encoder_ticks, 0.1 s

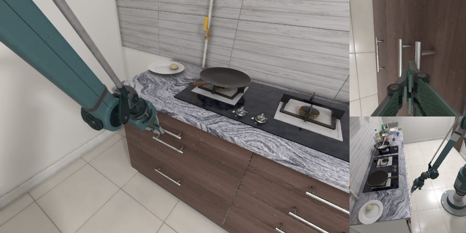R joints -7 30 151 -7 59 104, 847 69 791, 52 -5 -85, 85 -8 52, 0. Torso joints 69. Camera 304 -317 1359, 71 38 -59, 49 -87 3
1966,2394,3766,1964,2725,3236,0,69

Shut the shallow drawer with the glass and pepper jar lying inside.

1969,2406,3753,1963,2718,3233,0,69
